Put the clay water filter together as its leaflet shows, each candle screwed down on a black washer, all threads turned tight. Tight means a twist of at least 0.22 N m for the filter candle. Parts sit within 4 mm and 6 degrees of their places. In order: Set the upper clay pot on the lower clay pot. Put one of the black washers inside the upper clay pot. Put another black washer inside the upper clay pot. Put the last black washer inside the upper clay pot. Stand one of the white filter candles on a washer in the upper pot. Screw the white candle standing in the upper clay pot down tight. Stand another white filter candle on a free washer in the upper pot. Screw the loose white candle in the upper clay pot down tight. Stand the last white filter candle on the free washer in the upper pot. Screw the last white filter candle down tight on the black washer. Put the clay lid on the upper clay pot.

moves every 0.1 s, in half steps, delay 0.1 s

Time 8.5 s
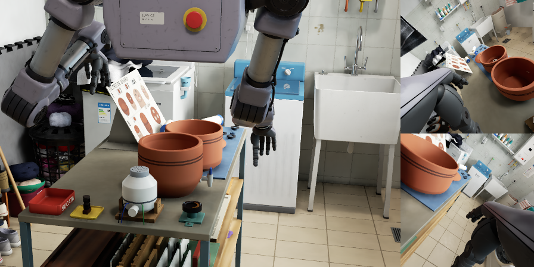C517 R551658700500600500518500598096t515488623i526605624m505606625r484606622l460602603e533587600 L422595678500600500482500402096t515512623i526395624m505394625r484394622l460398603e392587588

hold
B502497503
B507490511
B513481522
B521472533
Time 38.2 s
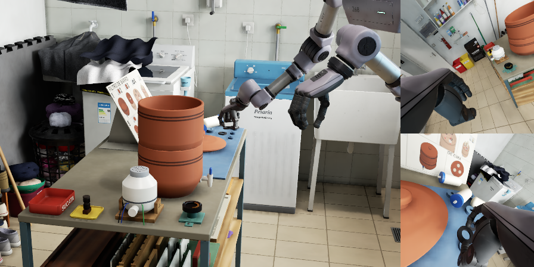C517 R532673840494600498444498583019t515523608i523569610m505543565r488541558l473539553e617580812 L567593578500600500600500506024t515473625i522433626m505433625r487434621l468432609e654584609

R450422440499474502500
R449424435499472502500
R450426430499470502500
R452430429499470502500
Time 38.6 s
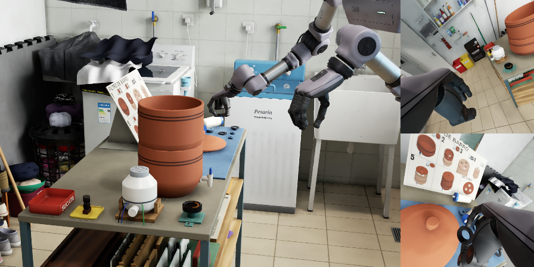C517 R521655827493600497431497572019t515523608i523569610m505544564r488542557l472539552e616574819 L567593578500600500600500506024t515473625i522433626m505433625r487434621l468432609e654584609

R452432425499470502500
R455436421499470502500
R454436416499468502500
R457440415499468502500
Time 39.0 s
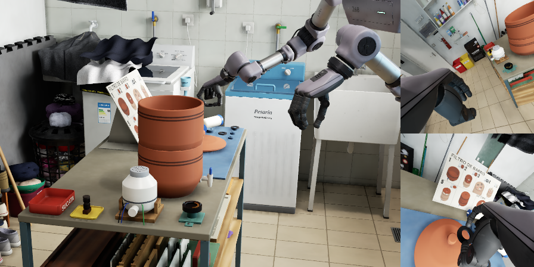C517 R509639808493600495415496552019t515523608i523569610m505544564r488542557l472539552e610572821 L567593578500600500600500506024t515473625i522433626m505433625r487434621l468432609e654584609

R460444412499468502500
R461448411498470499500
R462450406498470499500
R461452404498468499500
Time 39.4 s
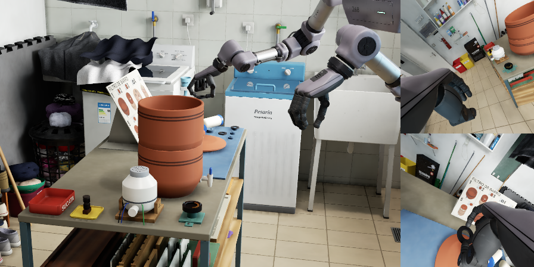C517 R501627789494600493405497531019t515523608i523569610m505544564r488542557l472539552e603578813 L567593578500600500600500506024t515473625i522433626m505433625r487434621l468432609e654584609

R466456404500468500500
R467458400500468500500
R469462397498468499500
R470464395498470499500
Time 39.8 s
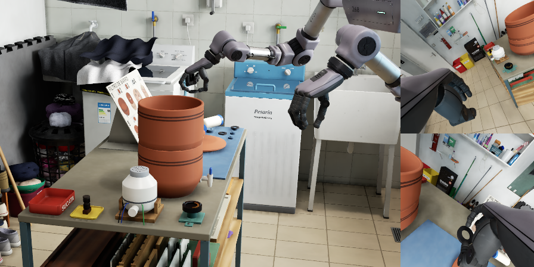C517 R494619771496600492401497511019t515523608i523569610m505544564r488542557l472539552e597584801 L567593578500600500600500506024t515473625i522433626m505433625r487434621l468432609e654584609

R472468397498470499500
R474472393498470499500
R476474395498470499500
R477476393498472499500
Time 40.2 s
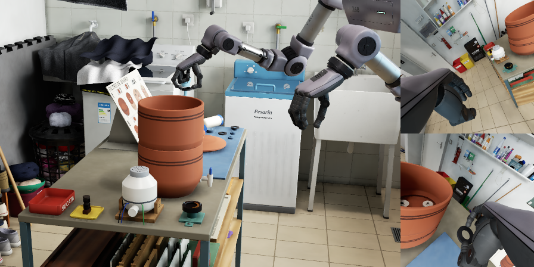C517 R488611745499599490401498485019t515523608i523569610m505544564r488542557l472539552e585590774 L567593578500600500600500506024t515473625i522433626m505433625r487434621l468432609e654584609

R477480390498472499500
R480484390498474499500
R484486388497474498500
R486490388497474498500
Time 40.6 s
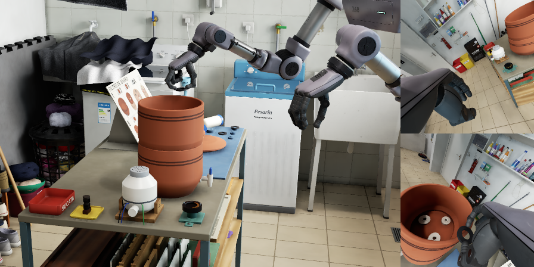C517 R483607722503599489406499465019t515523608i523569610m505544564r488542557l472539552e577587752 L567593578500600500600500506024t515473625i522433626m505433625r487434621l468432609e654584609

R486494388498478499500
R488496389498484499500
R493500403498492499500
R495504422500498497500
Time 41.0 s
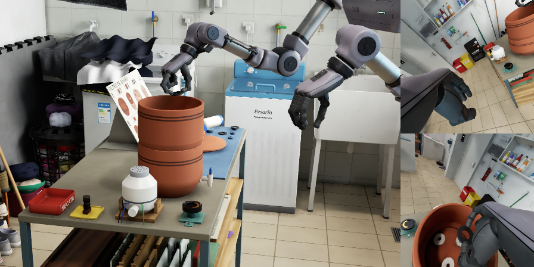C517 R481606700506599488412500453019t515523608i523569610m505544564r488542557l472539552e573582738 L567592578500600499600500506024t515473625i522433626m505433625r487434621l468432609e654584609

R499504456
R500500484
L502500501
hold
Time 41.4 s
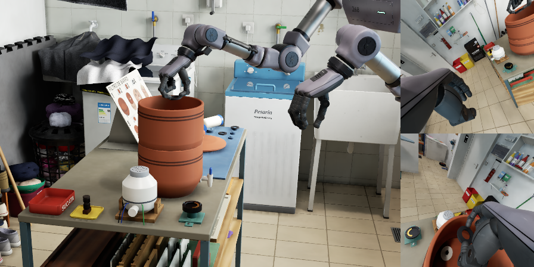C517 R481606689507599489412501452019t515523608i523569610m505544564r488542557l472539552e572578729 L567592578500600500600500506024t515473625i522433626m505433625r487434621l468432609e654584609

R499506502
R500534503
R502564501
R503582500
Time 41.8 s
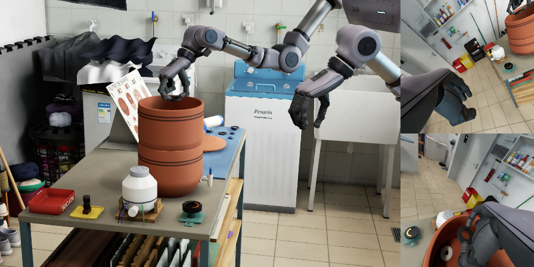C517 R480611690507599488412501452019t515523608i523569610m505544564r488542557l472539552e574579730 L567592578500600500600500506024t515473625i522433626m505433625r487434621l468432609e654584609

R503586500499502502500
R502586501
R502588501
R500582500
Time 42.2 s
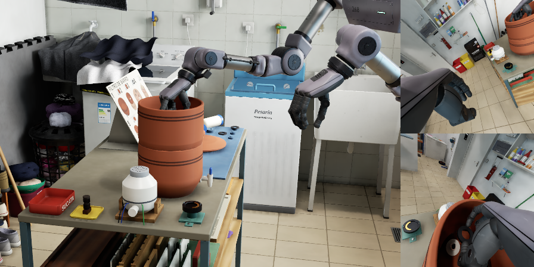C517 R481629690507599488412501452019t515523608i523569610m505544564r488542557l472539552e575581732 L567592578500600500600500506024t515473625i522433626m505433625r487434621l468432609e654584609

R500574500
R500552500
R500530500
R498520499
